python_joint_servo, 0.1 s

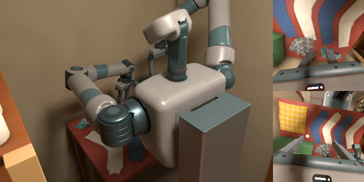R joints -33 146 23 117 -55 52 -137, 518 -294 346, 0 -1 -100, 0 100 -1, 128. L joints 89 -1 -103 80 -103 80 -76, 648 -87 174, 24 8 -97, -35 94 -1, 50. Torso joints 795. Base. Camera -484 502 980, 74 -45 -50, -56 -83 -7
right.servo_j([-0.584, 2.540, 0.394, 2.051, -0.957, 0.915, -2.390])
right.gripper.move(0.128)
left.servo_j([1.560, -0.009, -1.796, 1.401, -1.804, 1.401, -1.322])
left.gripper.move(0.050)
torso.move(0.795)
base.move(0.000, 0.000, 0.000)

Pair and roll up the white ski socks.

right.servo_j([-0.590, 2.529, 0.390, 2.041, -0.958, 0.918, -2.403])
left.servo_j([1.557, -0.023, -1.797, 1.380, -1.801, 1.402, -1.329])
base.move(-0.004, 0.008, 0.002)
